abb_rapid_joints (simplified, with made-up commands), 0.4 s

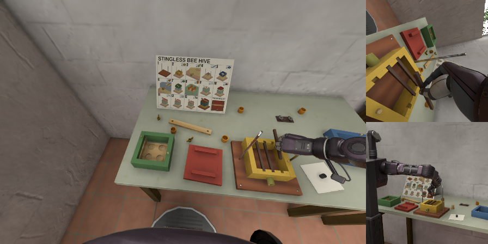R joints 83 93 -108 110 125 -32 -104, 400 -342 156, 48 -7 -87, 14 99 0, 0, tips 14 30 105, 14 48 106, 6 37 54, -8 36 48, -18 35 43. Torso joints 748. Base. Camera 124 3 641, 60 5 -80, 8 -100 0
MoveAbsJ [82.6,93.2,-108.1,109.7,124.6,-32.1,-104.2], v10, fine, tool0;
g_MoveTo 0.0;
Set_thumb [13.5,30.4,104.9];
Set_index [13.8,48.0,106.3];
Set_middle [5.5,37.3,53.8];
Set_ring [-8.3,35.6,47.7];
Set_little [-18.1,34.6,43.4];
Set_torso [747.8];
Set_base [0.0,0.0,0.0];

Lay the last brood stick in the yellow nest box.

MoveAbsJ [78.5,91.3,-114.4,99.7,144.3,-35.9,-134.8], v200, fine, tool0;
Set_thumb [14.8,37.5,102.8];
Set_index [14.8,41.3,104.2];
Set_middle [5.5,36.8,56.0];
Set_ring [-8.3,34.6,49.5];
Set_little [-18.1,33.8,45.2];
